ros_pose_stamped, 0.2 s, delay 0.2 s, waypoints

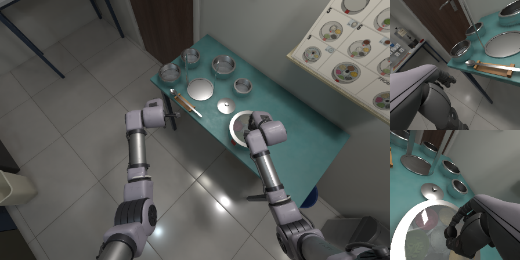R 458 -350 887, 0 0 -100, 94 -34 0, 9, tips 14 29 124, 22 62 125, 5 45 63, -12 43 56, -28 40 51. L 622 36 893, 0 1 -100, -100 -1 0, 96, tips 15 12 123, 26 -105 124, 5 -106 125, -16 -106 122, -40 -102 103. Base. Camera 214 -15 1674, 35 -9 -93, -26 -97 0
right_pose: {position: {x: 0.4578, y: -0.3503, z: 0.8874}, orientation: {x: -0.819, y: -0.574, z: 0.002, w: 0.001}}
right_gripper: {position: 0.0089}
right_thumb: {thumb_x: 0.0142, thumb_y: 0.0294, thumb_z: 0.1237}
right_index: {index_x: 0.0218, index_y: 0.0621, index_z: 0.1253}
right_middle: {middle_x: 0.0050, middle_y: 0.0446, middle_z: 0.0630}
right_ring: {ring_x: -0.0118, ring_y: 0.0431, ring_z: 0.0557}
right_little: {little_x: -0.0277, little_y: 0.0400, little_z: 0.0511}
left_pose: {position: {x: 0.6218, y: 0.0361, z: 0.8925}, orientation: {x: -0.709, y: 0.705, z: 0.002, w: 0.002}}
left_gripper: {position: 0.0960}
left_thumb: {thumb_x: 0.0150, thumb_y: 0.0120, thumb_z: 0.1231}
left_index: {index_x: 0.0259, index_y: -0.1054, index_z: 0.1244}
left_middle: {middle_x: 0.0050, middle_y: -0.1062, middle_z: 0.1253}
left_ring: {ring_x: -0.0161, ring_y: -0.1063, ring_z: 0.1217}
left_little: {little_x: -0.0397, little_y: -0.1020, little_z: 0.1032}
base: {forward: 0.0000, left: 0.0000, turn_left: 0.000}

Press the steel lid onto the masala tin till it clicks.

right_pose: {position: {x: 0.4558, y: -0.3498, z: 0.8674}, orientation: {x: -0.820, y: -0.572, z: 0.001, w: 0.001}}
right_gripper: {position: 0.0000}
right_thumb: {thumb_x: 0.0203, thumb_y: 0.0564, thumb_z: 0.1137}
right_index: {index_x: 0.0198, index_y: 0.0347, index_z: 0.1124}
right_middle: {middle_x: 0.0050, middle_y: 0.0446, middle_z: 0.0632}
right_ring: {ring_x: -0.0116, ring_y: 0.0426, ring_z: 0.0559}
right_little: {little_x: -0.0273, little_y: 0.0393, little_z: 0.0508}
left_pose: {position: {x: 0.6212, y: 0.0356, z: 0.8923}, orientation: {x: -0.709, y: 0.705, z: 0.002, w: 0.002}}
base: {forward: 0.0004, left: -0.0006, turn_left: 0.000}
